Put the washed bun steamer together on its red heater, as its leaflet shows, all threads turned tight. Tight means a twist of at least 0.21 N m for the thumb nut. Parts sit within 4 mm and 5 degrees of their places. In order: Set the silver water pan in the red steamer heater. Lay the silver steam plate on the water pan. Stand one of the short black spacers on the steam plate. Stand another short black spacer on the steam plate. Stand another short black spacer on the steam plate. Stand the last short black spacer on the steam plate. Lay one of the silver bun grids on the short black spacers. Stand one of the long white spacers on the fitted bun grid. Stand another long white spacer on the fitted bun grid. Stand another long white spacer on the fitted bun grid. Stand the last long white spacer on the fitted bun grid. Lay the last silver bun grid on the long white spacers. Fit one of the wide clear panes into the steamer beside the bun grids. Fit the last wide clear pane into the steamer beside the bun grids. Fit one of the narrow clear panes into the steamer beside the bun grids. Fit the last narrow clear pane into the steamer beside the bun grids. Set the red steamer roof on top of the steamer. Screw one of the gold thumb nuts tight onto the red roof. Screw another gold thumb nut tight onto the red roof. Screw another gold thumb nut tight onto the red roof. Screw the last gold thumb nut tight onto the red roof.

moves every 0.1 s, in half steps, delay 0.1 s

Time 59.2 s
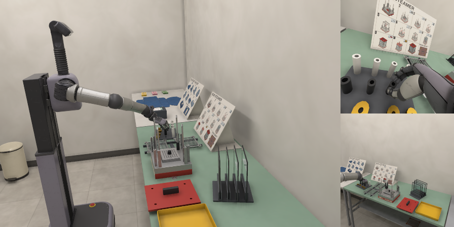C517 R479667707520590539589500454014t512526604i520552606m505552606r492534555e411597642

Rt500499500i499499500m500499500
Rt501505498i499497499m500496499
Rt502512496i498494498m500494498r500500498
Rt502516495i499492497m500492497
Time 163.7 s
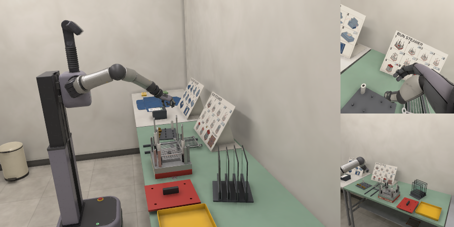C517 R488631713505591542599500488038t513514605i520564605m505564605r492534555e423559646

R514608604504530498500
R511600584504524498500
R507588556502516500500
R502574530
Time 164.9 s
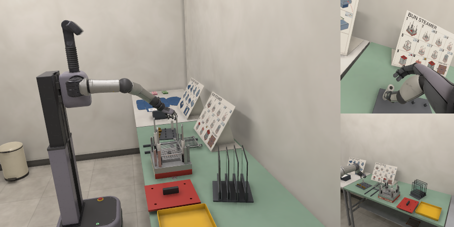C517 R491656732513590542595500470038t513514605i520564605m505564605r492534555e424580668

hold
hold
R498498498
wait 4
R500522500t500509500i500493501m500491500e496522502
R498542500t500513500i500489501m500488500e494540508
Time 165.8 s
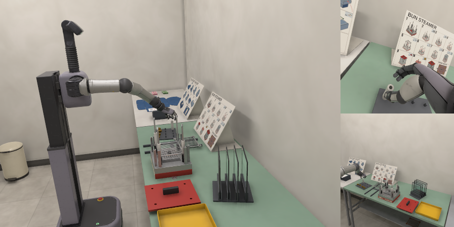C517 R491656732514590542595500470037t513514605i520564605m505564605r492534555e424580668

R498542500500500502500t500513500i500489501m500488500
R498526502t500507500i500492500m500494500
Rt500506498i500496499m500496499
Rt501512496i499493498m500494498r500500498
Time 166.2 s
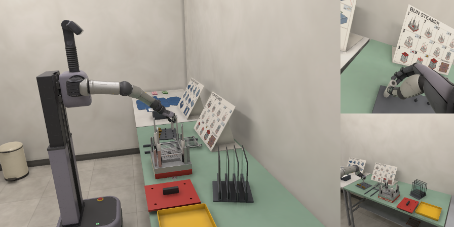C517 R491662732513590542595500470014t513526605i520553606m505552606r492534555e423585669

Rt501518493i498491497m500492496
Rt501516494r500500497
Rm500492496
R498494500r500500498
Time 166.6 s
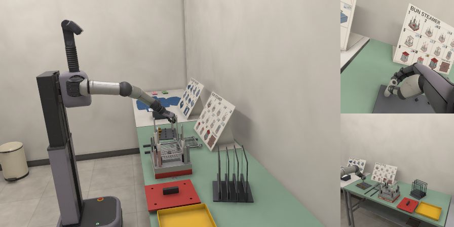C517 R491663732513590542595500470010t513529604i520552606m505551605r492534553e423585669

R498468500r500500498
R500436498
R500400486r500500498
R499378464
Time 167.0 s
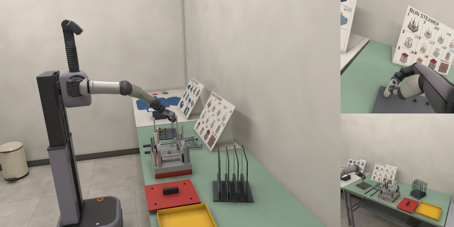C517 R491657731513590542595500470010t513529604i520552606m505551605r492534551e424579667

R503382424498498500500r500500498
R504398388e500412382
R506414360496496500500
R506422350m499491496r500501499
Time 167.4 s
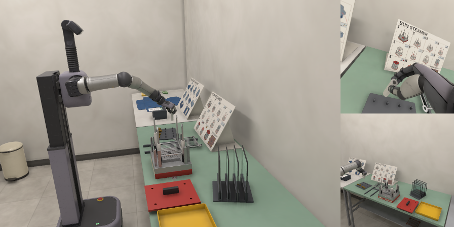C517 R492640719513590541596500471010t513529604i520552606m505551605r492534549e425564651

R505424346496494500500
R503426348
R503426348496496500500
R505426348496496500500i499491497r500501499e444464387
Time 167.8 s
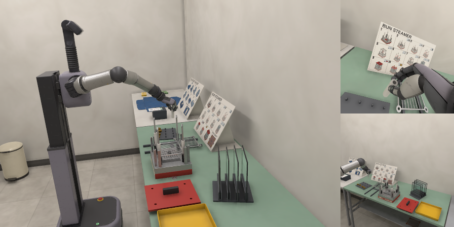C517 R494629697512591540596499473010t513529604i519552606m504551605r492535548e421557635

R505426348496496500500e440476393
R505426346496496500500
R505426348496494500500
R505426348
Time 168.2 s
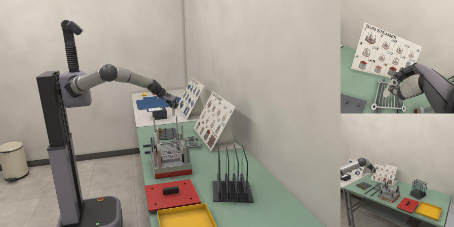C517 R495616670511592538597498475009t513529604i520551605m504551605r492536547e409551614

R507426348496494498500
R507426348e445522431
R507426348496494500500
R505426348496494500500
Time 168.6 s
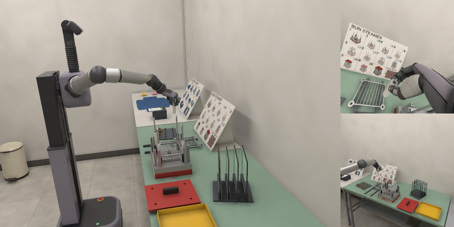C517 R497605645511592537597497477009t513529604i520551605m504551605r492536547e400554602

R505428348496494500500
R506432356
R504458384496496498500
R503486420
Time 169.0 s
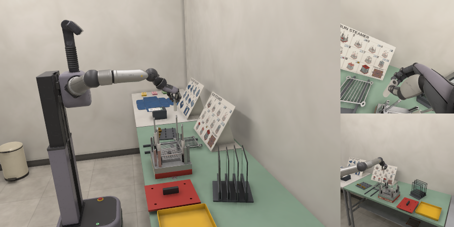C517 R498594621510593536598497480009t513529604i520551605m504551605r492536547e396556598

R499502456
hold
R498500496498500500500
hold
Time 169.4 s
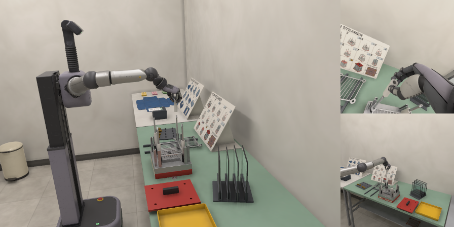C517 R499593613510593535598497481009t513529604i520551605m504551605r492536547e396557598

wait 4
R498498504
hold
hold
Rt501514495
hold
hold
R500506502502500498500
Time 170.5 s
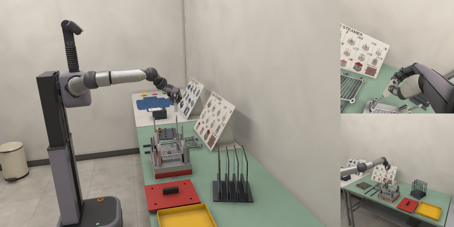C517 R499594613510593534598497481010t513529604i520551605m504551605r492536547e396557598

R500512502504500496500
R498518502
R498520502504500494500
R498520500
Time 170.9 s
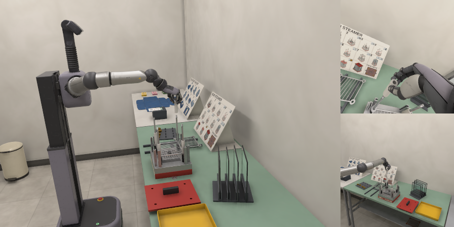C517 R499595613511593536598496481010t513529604i520551605m504551605r492536547e396558597

R498520500
R498518502
R498518502
R498512502
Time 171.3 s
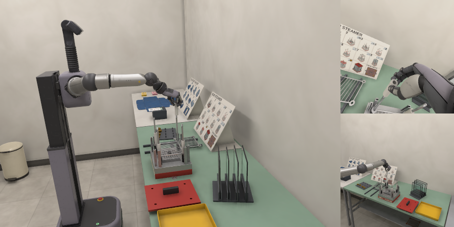C517 R499599613513592537598494481009t513529604i520551605m504551605r492536547e395559596

R498506502
hold
hold
hold
